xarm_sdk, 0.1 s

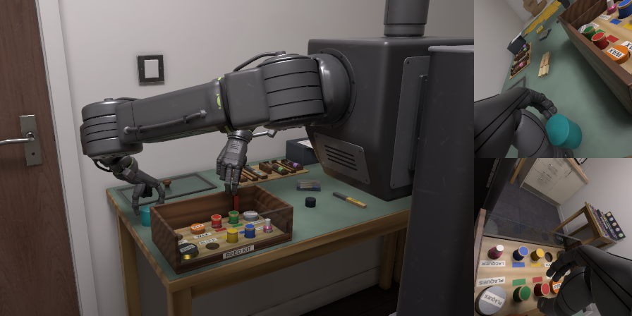R 429 111 114, 13 4 -99, -71 70 -7, 30, tips 12 18 104, 20 61 105, 6 61 105, -8 34 56, -18 33 50. L 566 296 41, -1 5 -100, -27 96 5, 53, tips 13 -6 104, 20 -72 105, 6 -72 105, -8 -33 56, -18 -33 49. Base. Camera -422 567 500, 84 -46 -31, -48 -88 0
right.set_servo_cartesian([429.1, 110.5, 114.4, -176.2, 7.0, -134.1])
right.set_gripper_position(320)
right.move_thumb(12.2, 18.2, 104.3)
right.move_index(19.8, 60.9, 105.4)
right.move_middle(5.7, 61.5, 105.1)
right.move_ring(-8.1, 34.0, 55.5)
right.move_little(-18.3, 32.7, 49.8)
left.set_servo_cartesian([565.9, 295.5, 40.9, 177.2, -0.1, -164.3])
left.set_gripper_position(558)
left.move_thumb(12.6, -6.4, 104.2)
left.move_index(19.9, -72.0, 105.1)
left.move_middle(5.6, -71.7, 104.9)
left.move_ring(-8.4, -33.4, 55.9)
left.move_little(-18.3, -33.3, 49.4)
base.move(0.0, 0.0, 0.0)

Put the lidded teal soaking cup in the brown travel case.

right.set_servo_cartesian([428.0, 81.4, 129.3, -176.7, 6.7, -137.2])
right.set_gripper_position(251)
right.move_thumb(13.2, 23.8, 103.8)
right.move_index(19.8, 58.4, 105.4)
right.move_middle(5.7, 59.0, 105.1)
right.move_ring(-8.1, 34.0, 55.1)
right.move_little(-18.1, 32.5, 49.0)
left.set_servo_cartesian([565.5, 295.3, 39.6, 177.2, 0.0, -164.3])
left.set_gripper_position(410)
left.move_thumb(12.6, -12.8, 104.2)
left.move_index(19.9, -66.0, 105.1)
left.move_middle(5.6, -66.3, 104.9)
left.move_ring(-8.5, -33.8, 55.5)
left.move_little(-18.0, -33.3, 48.7)
